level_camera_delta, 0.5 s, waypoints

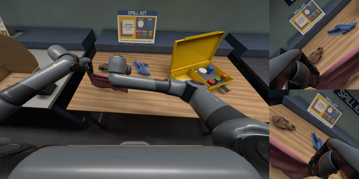R -67 448 412, -1 100 0, 24 0 97, 0, tips 16 33 125, 24 49 125, 6 48 125, -14 43 56. L -309 448 469, -1 100 -1, -23 -1 -97, 0, tips 16 -36 124, 24 -50 125, 6 -48 125, -14 -43 56. Base. Head 0 55. Camera 660, 0 82 57, 100 0 0

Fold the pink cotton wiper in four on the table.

R570498494500512500500t502522493i499490496m500492495r500500500 L577498518501512500500t503478492i499511496m500509495r500500500 B500500500
